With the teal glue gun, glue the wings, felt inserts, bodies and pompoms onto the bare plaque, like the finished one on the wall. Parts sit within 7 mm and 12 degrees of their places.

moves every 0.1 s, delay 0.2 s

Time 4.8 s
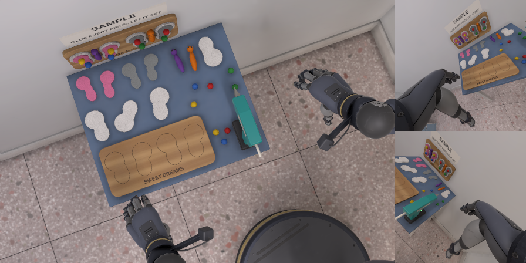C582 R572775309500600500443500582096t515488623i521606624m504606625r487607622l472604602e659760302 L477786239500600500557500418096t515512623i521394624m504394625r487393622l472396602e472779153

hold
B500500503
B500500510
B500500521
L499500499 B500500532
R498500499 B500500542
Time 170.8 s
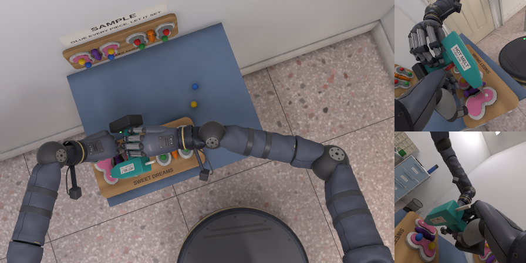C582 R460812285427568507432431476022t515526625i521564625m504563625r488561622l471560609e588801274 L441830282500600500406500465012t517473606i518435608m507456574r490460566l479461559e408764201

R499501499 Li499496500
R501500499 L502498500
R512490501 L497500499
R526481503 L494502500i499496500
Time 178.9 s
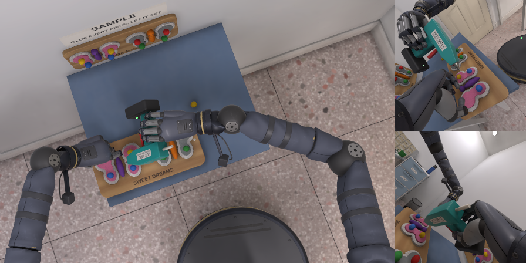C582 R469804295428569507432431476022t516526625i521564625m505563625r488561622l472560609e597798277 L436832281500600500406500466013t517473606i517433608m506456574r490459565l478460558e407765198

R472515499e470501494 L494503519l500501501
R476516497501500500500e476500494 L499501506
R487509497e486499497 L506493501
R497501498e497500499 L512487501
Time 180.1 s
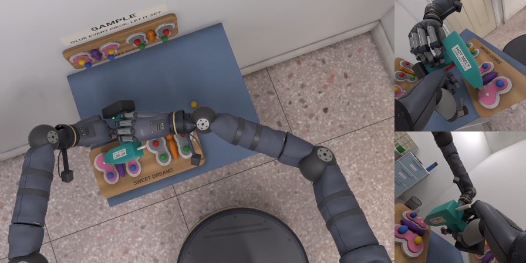C582 R454811295428569508432431475022t516526625i521564625m505563625r488561622l472560609e579798274 L436830292500600499406500465012t517473606i517435608m506456574r490459566l479461560e410763211

R525481503i498483494m500493497r501496499l501499499e527486512 L494502498
R538479505e538488512 L508498505
R545483506e544492509 L528493512i500501500
R548489506500500501500e545496505 L541493518i500502500
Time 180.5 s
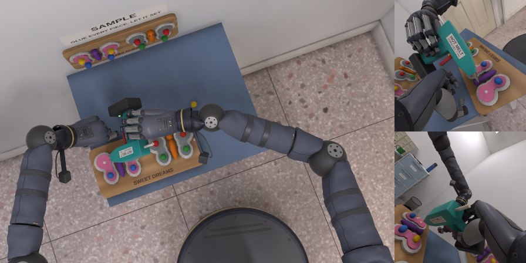C582 R464806297428569508431432475022t516527625i520564625m505563625r488561622l472560608e590794278 L435830293500600500406500465014t517473606i517431608m506456574r490459566l479461560e410763212

R549495505 L543497519
R548498505 L544499519
R548499505 L544500519
R548498505e541504491 L544500520e515496528
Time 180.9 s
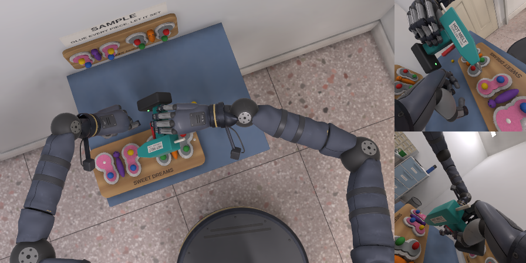C582 R484803299428569508432431475022t516527625i519564625m504563625r488561622l472560608e609794278 L454829301500600499406500466013t517473606i517433608m506456574r490459566l479461560e414762222

R549499505e540502489 L545499520e517494528
R549498505e538503487 L544499520e518496528
R548499504e536504485 L544500519e520498528
R547499504e534503484 L544500519e522499528
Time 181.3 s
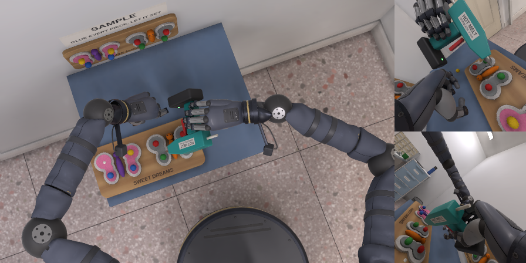C582 R503803301428569508432431475022t516527625i519564625m504563625r488561622l472560608e623796275 L471828309500600499406500466013t517473606i517433608m506456574r490459566l479461560e419761231

R547499505i501483494m500492496l500499500e533501483 L544501519e524499528
R545499505e529500483 L541509518e525504526
R539499504e524500485 L536518516e525509524
R523499502e514500491 L525525511
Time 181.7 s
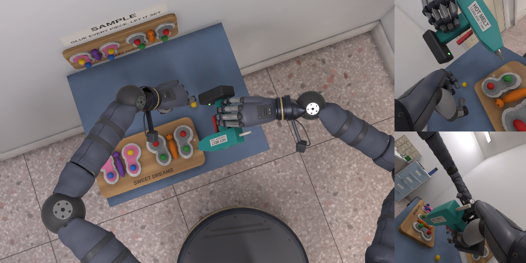C582 R526803304428568508432431475022t516526625i520564625m504563625r488561622l472560608e641797266 L492830319500600499406500466013t517473606i517433608m506456574r490459566l479461560e432761247

Re504500497 L514526506
L505517502
L501505500
hold
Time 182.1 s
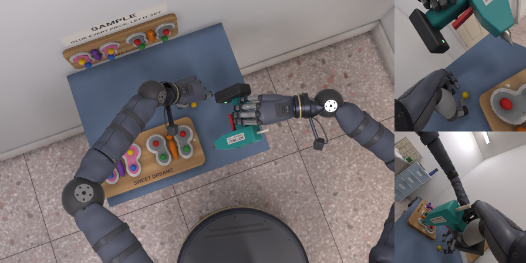C582 R531803305428569507432431475022t516526625i521564625m504563625r488561622l472560608e645797263 L500840322500600499406500466013t517473606i517433608m506456574r490459566l479461560e439766252

R501498499
hold
hold
L500507499
L500514499t501497500i501504500
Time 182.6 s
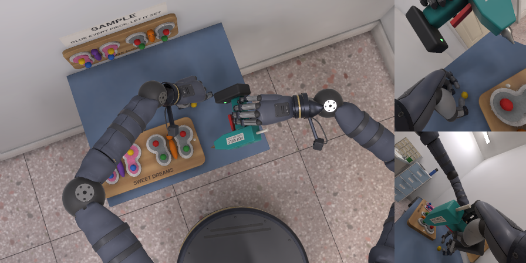C582 R531803304428569507432431475022t516526625i521564625m504563625r488561622l472560608e645797263 L500840322500600500406500466013t517473606i517433608m506456574r490459566l479461560e439766252

L500512499t501496500i501505500
Rr500495498l499499500 Lt500496500i500505500
L500500500i500505500
Lt500498500i501505500
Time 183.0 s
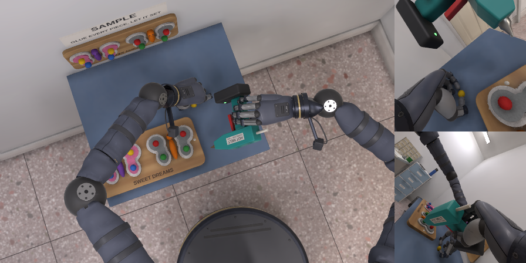C582 R531803305428569507432431475022t516526625i521564625m504563625r488561622l472560608e645797263 L500844322500600499406500466010t518471606i518436608m506456574r490459566l479461560e439769253

Lt500498500i501505500
Lt500499500i500501500
L500498499t500499499i500502498l500500499
L500492499t501497498i501504497m500500497r500500497l500500497
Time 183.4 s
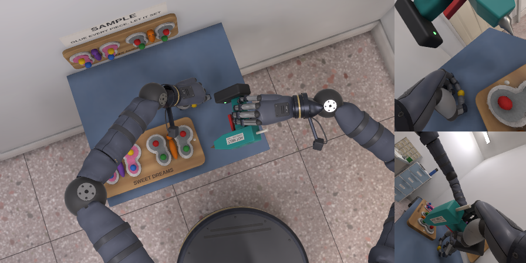C582 R531803304428569507432431475022t516526625i521564625m504563625r488561622l471560609e645797263 L500844322500600500406500466004t517468607i519441609m506456574r490459566l479461560e439769253

L499483499
L497471498t501496498i501505498m500500497
Re500501500 L493465494t500496498m500500497r499500497l501500498e489479491
L481471487i500505498m500500497l501500498e482481484
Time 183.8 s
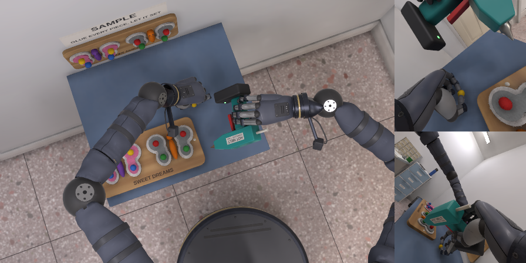C582 R531803305428569507432431475022t516526625i521564625m504563625r488561622l471560609e645797263 L499839322500600500406500466003t518467606i519441608m506456571r491459563l479461557e437765251

L468482479m500500497r500500497l500500498e473490474
L461492474m500500497r500499497l500500498e471495470
L460498473
L460500473500501500500i501505498m500500497r500499497l500499498
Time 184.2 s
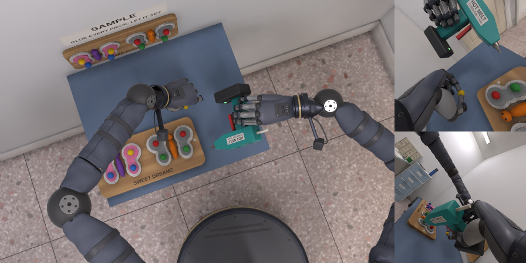C582 R531803305428569507432431475022t516526625i521564625m504563625r488561622l471560609e645797263 L489829315500600500406500465002t518466606i518442608m506456568r490460560l479461555e427760241

L461500474
L461500473e480502468
Rm501492496l501500500 L460500473m500499498r500499498l500499499e482500467
L460500474e484500466
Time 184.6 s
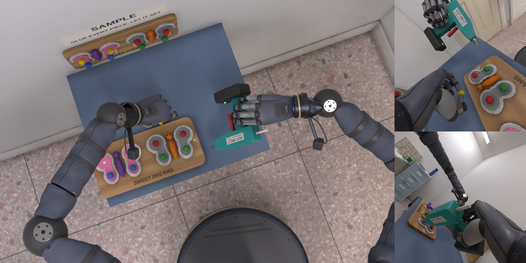C582 R531803305428569507432431475022t516526625i521564625m504563625r488561622l471560609e645797263 L472829304500600500406500466002t518466606i518442608m506456564r490458557l479460553e417761226

L460500474
L460499474
L460500473
L461504474
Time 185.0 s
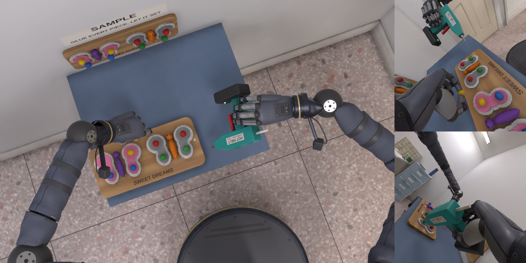C582 R531803304428569507432431475022t516526625i521564625m505563625r488561622l472560609e645797263 L454829292500600501406500466002t518466606i518442608m506455563r490458556l478459552e410762211

L463509476
L471516481
L481520487
L491513494
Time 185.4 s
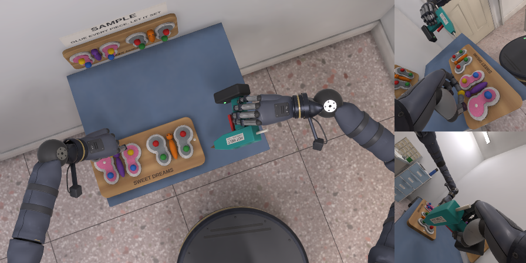C582 R531803304428569507432431475022t516526625i521564625m505563625r488561622l472560609e645797263 L439830282500600500406500466002t518466606i518442608m506455563r490458556l478459552e408764202

L498504498
hold
hold
L500505499
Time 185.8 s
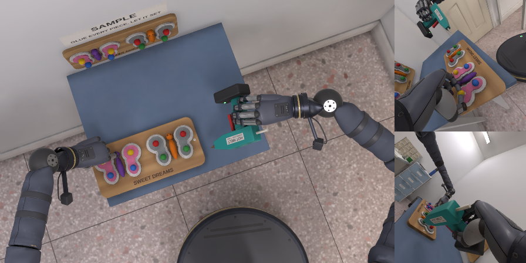C582 R531803304428569507432431475022t516526625i521564625m505563625r488561622l472560609e645797263 L434836279500600500406500466002t518466606i518442608m506455563r490458556l478459552e407765199

L500509499t500498499i501503498l500499499
L501508500t500499500i500501500l500499500
L501503500t500501500i500499500l500500501
Lt500503500i499498500l500501501
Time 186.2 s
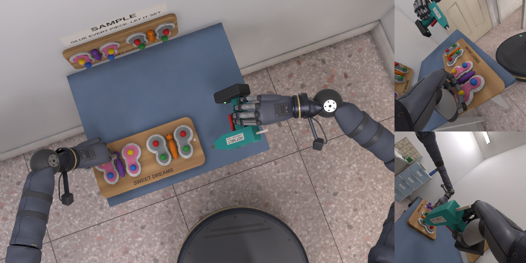C582 R531803304428569507432431475022t516526625i521564625m505563625r488561622l472560609e645797263 L434839279500600500406500466002t518466606i519442608m506455563r490458556l478458551e407766200

Lt500504500i500496500
Lt500505502i499496500
Lt500504500i500494500m500501505r500500503l500500502
Rl499499500 Lt499502500i499496500m500502507r500501503l501502505
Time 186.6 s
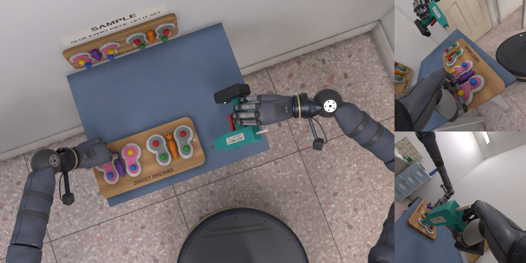C582 R531803304428569507432431475022t516526625i521564625m505563625r488561622l472560609e645797263 L434839279500600500406500466008t518470606i518438608m506455563r490458556l478459552e407766200

L500498500m500501509r500502507l501501504
R501496498502502494500 L500490500m500500506r500501504l500500503e499495499
R502494497503505487500 L499479500m500499504l500500503e499493497
R505492498503510482500 L497470500r500500502l500500502
